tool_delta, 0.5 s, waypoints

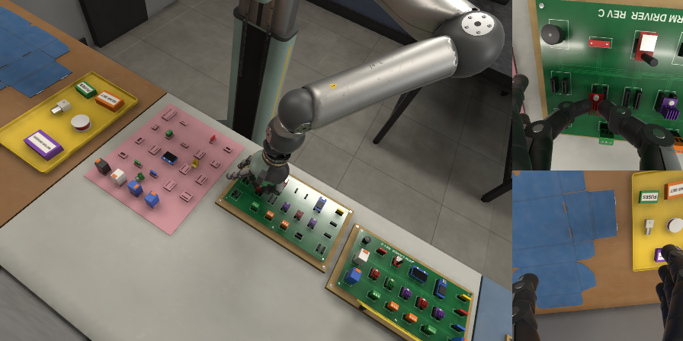R -621 395 742, 0 100 0, 82 0 -57, 126, tips 0 -75 145, 23 74 147, 0 74 147, -23 74 147. L 104 677 383, -6 100 3, 85 7 -53, 5, tips 0 10 143, 23 -79 145, 0 -13 146, -23 -84 143. Base. Camera 728, 11 84 54, 99 -13 0

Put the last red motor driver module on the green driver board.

R500500500 L502502495500500500495t500483491i500500500m500532481r500495496 B500500500
